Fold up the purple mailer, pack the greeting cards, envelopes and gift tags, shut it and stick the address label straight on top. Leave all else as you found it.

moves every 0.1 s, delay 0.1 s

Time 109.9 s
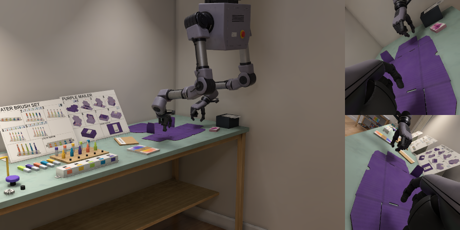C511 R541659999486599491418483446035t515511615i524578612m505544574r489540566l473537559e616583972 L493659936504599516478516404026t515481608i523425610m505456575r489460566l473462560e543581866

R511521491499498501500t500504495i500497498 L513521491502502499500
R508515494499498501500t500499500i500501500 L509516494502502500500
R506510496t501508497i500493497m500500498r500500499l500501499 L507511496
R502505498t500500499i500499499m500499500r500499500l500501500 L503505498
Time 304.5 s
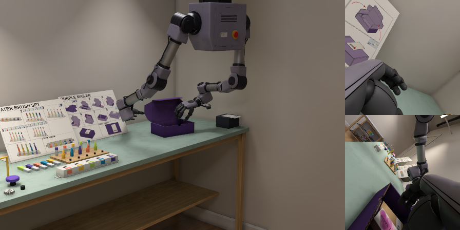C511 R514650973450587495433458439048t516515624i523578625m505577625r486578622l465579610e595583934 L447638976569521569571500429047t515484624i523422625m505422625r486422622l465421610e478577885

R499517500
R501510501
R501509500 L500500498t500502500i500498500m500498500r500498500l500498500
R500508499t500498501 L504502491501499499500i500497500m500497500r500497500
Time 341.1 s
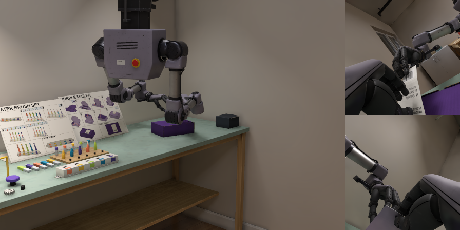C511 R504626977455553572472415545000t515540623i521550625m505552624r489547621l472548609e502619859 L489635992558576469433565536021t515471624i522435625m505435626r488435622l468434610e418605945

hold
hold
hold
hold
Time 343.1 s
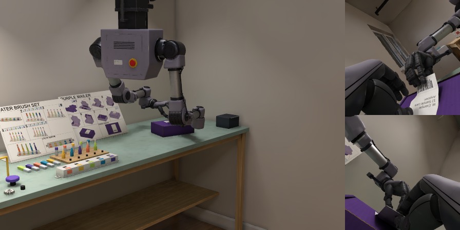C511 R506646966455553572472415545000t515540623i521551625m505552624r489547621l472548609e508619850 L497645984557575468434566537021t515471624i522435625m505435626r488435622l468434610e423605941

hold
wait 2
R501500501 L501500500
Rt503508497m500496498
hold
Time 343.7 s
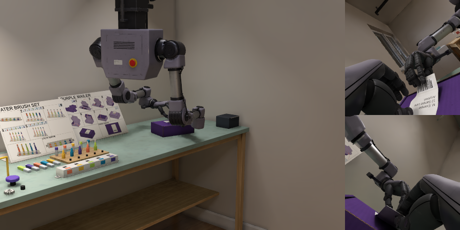C511 R506646966455553572472415545000t515540623i521550625m505552624r489547621l472548609e508619850 L497645984557576468434566537021t515471624i522435625m505435626r488435622l468434610e423605941

L500499500
hold
R499500501 L500500500
R498500502
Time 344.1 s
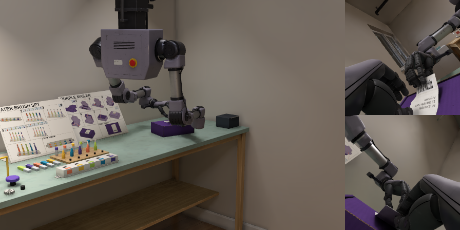C511 R506646966455553572472415545000t516539623i521550625m505551624r489547621l472548609e508619850 L497645984557576468434566537021t515471624i522435625m505435626r488435622l468434610e423605941

R497501503 L500502500
R498501502 L500505500
L500507499
L501508499
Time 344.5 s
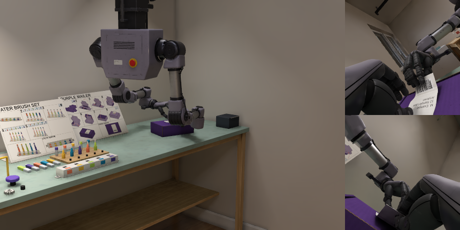C511 R505646967455553572472415545000t516539623i521550625m505551624r489547621l472548609e507619851 L497646984557576468434566537021t515471624i522435625m505435626r488435622l468434610e423605941

L501508500
L500508500
Rt501508498m500497499 L500507499
L500505498t499506502
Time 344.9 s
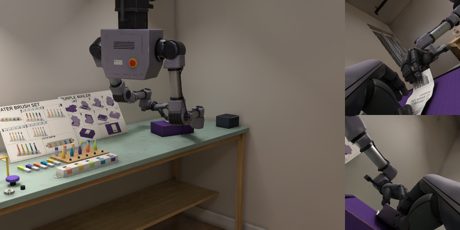C511 R505646967455553572472415545000t516539623i521551625m505551624r489547621l472548609e507619851 L497649984558575468434566537015t516466623i522435625m505435626r488435622l468434610e423604942

Lt499508502
Lt499510502
Rt501509497i499492497 Lt498511502
Lt498512503
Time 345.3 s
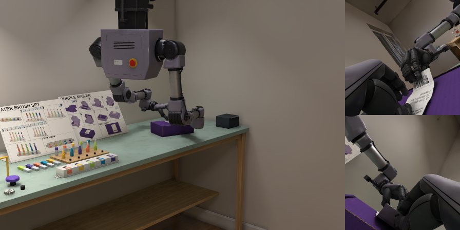C511 R505646967455553572472415545000t516540624i521551625m505551624r489547621l472548609e507619851 L497649984557576469434566537015t516465623i522435625m505435626r488435622l468434610e424604942

Lt498513503
Rt500505499i500496499m500498499 L500505498t498515503
Rt501500500i500501500m500500501 L500507498t498516503
Rt500499500m500501500r500501500l500501500 L500508498t497517503
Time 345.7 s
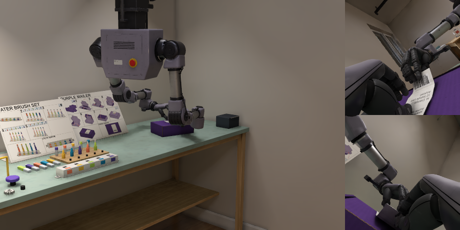C511 R505646967455553572472415545000t516539624i521551626m505551624r489547621l472548609e507619851 L498649985558575468434566537015t516465623i522435625m505435626r488435622l468434610e424604942

Ri500502500 Lt497519503
R503500495t500500499i500506501m500502499r500502500l500502500 Lt496521503
R507499488t500500499i500504500m500502500r500502500l500502500 Lt496523503
R510499483t500496500i501510501m500506501r500506500l499505500 Lt495524503
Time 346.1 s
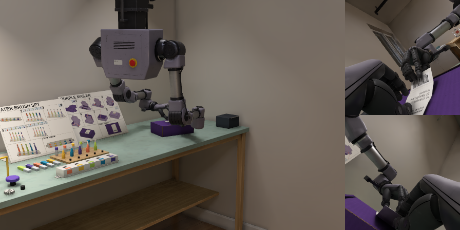C511 R506646966455553572472415545000t516537624i521551626m505553624r489549621l471550609e507619851 L497649985557575468434566537014t517464623i522435625m505435626r488435622l468434610e424604943

R511498482t499490500i502516498m500510501r499512501l497513501 Lt495526503
R508496487498500499500i502516499m500510501r499510500l498510500 Lt495527503
R502494497493500496500t499495500i501507499r499510501 Lt495528503
R498492503490500494500t500500501l499506500 Lt494529503
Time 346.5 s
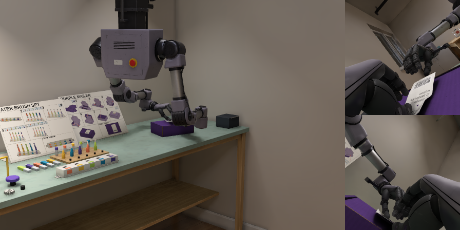C511 R510645960456556570471417548022t515528624i522567625m505563625r488560621l469561609e512618844 L498649985558575468434566537015t516465623i522435625m505435626r488435622l468434610e424604943

R497491505490501493500i500498500 Lt494530502
R498491505489501493500 Lt494531502
R498491505489501493500 Lt494532502
R499493503492501495500 Lt494533502
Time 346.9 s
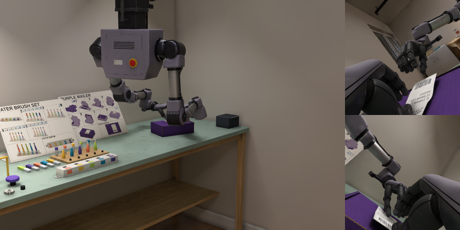C511 R509642962463571560463429561022t515529625i522565625m505564625r488565622l468566609e504619846 L498649985558575468434566537016t516466623i522435625m505435626r488435622l468434610e424604943

R499497501496500497500 Lt493533502
Lt493534501
Lt493534501
Lt492534501
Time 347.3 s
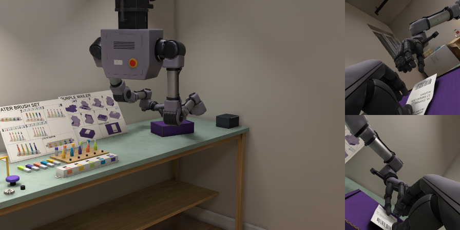C511 R509641963466575556461434564021t515529625i522565625m505564625r488565622l468566609e500619849 L498649985558575468434566537017t516467623i522435625m505435626r488435622l468434610e424604943

hold
hold
R500501499 Lt492534502
Lt492534501
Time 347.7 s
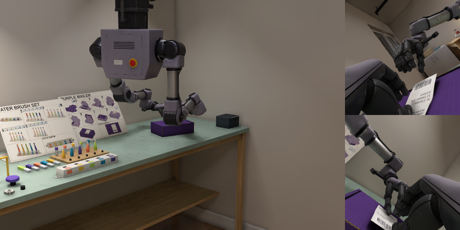C511 R509641962466575556461434564021t515529625i522565625m505564625r488565622l468566609e500619849 L498649984558575468434566537017t516467623i522435625m505435626r488435622l468434610e424604943

L498509498t492535501
R499500499
hold
L498508498
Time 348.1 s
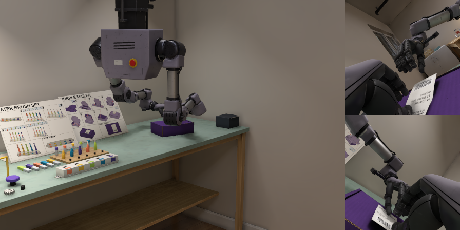C511 R509641962466575556461434564021t515529625i522565625m505564625r488565622l468566609e500619849 L498649984558575468434566537017t516468623i522435625m505435626r488435622l468434610e424604943

L498501498
L497494499
L494496503
L492501507t498522500
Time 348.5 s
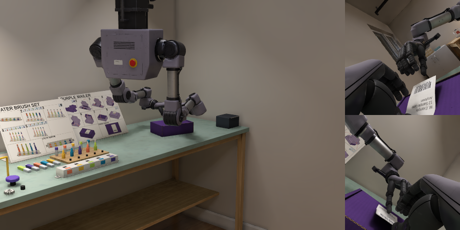C511 R509641962466575556461434564021t515529625i522565625m505564625r488565622l468566609e500619849 L498646985558575468434566537032t511482625i522435625m505435626r488435622l468434610e423605941

L493507507t499516500
L496512502t500512500
L498515498t500511500
L499516496t500512501
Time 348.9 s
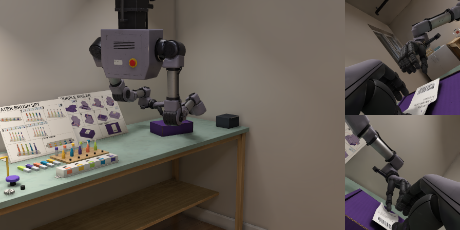C511 R509641963466575556461434564021t515529625i522565625m505564625r488565622l468566609e500619849 L496646988557576469434565537028t512478625i522435625m505435626r488435622l468434610e422603944

L500515495499501500500t500513501
R500501500 L502511494t500515502
R492502511 L502500493t500517502
R484504523499501500500 L500489494t501520502i500497500m500497500r500497500l499497500
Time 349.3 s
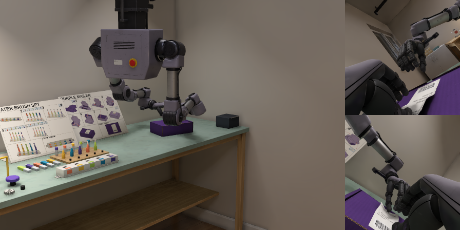C511 R508641964466575556461434564021t515529625i522565625m505564625r488565622l468566609e500619849 L495647988557576468434565538022t513472625i522435625m505435626r488435622l468434610e423602946

R480507529 L491482500t502520500i501494500m500493500r499494500l499494500
R482510528 L483478507t502517498i501491500m500491500r499491500l498491500
R489512518 L480477509t501501499i501490500m500490500r499490500l498491500
R497513506 L482476508t500492499
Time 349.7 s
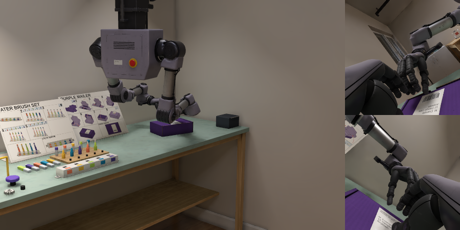C511 R500645975466576556461434565021t515529625i522565625m505564625r488565622l468566609e491618862 L491639989557576468434565537053t515495625i523428626m505428626r487427622l466426610e419605944

R500514500 L489470504t500490500
R500513500 L497467501
R500510500t500498500 L500478500t500497500
R499507500500500500500t499494501
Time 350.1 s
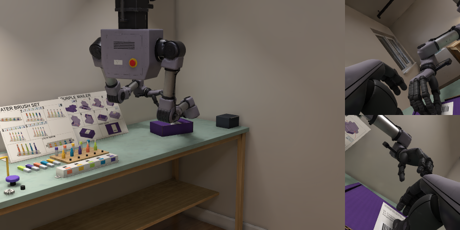C511 R501649976467576556461434565015t516536623i522565625m505564625r488565622l468566609e492618864 L487626991557576468434565537048t515485625i523422626m505422626r486422622l465422610e414606944

Rt498490502
Rt498488503
Rt498486503 L499500500
Rt498485503
R499503500t498483503
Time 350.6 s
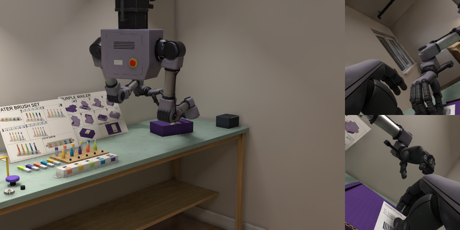C511 R500650976466575557461434565014t516536622i522565625m505564625r488565622l468566609e492618864 L487626991557575468434566537047t515484625i523422626m505422626r486422622l465422610e414606944

R499496500t498482503
R500489497t497482503
R508492485t498485502
R514498476
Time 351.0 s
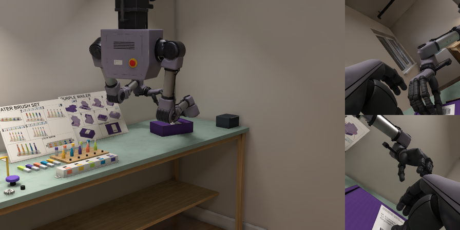C511 R501646975467575556461434565029t514522625i522565625m505564625r488565622l468566609e491618864 L486626991557576468434566537047t515484625i523422626m505422626r486422622l465422610e414606944

R511505482t500499500
R504510493t500501500
R500513499t500501500
R499514500t500499501
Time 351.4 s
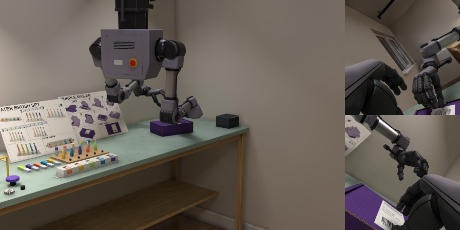C511 R505648969467575557461434565023t515527624i522565625m505564625r488565622l468566609e495619857 L487626991557575468434566537047t515484625i523422626m505422626r486422622l465422610e414606944

R498511500
R498508499
Rt499487503
Rt499485503
Rt499483503
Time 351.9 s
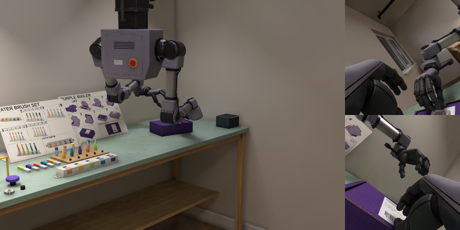C511 R505650969467575557461434565014t515536623i522565625m505564625r488565622l468566609e496619857 L487626991557575468434566537047t515484625i523422626m505422626r486422622l465422610e414606944

Rt499482503
R497505500t499480503
R498498500t499479503
R497491501t499479503
R493492508500500502500t499481503
R489497517502500504500t499488501
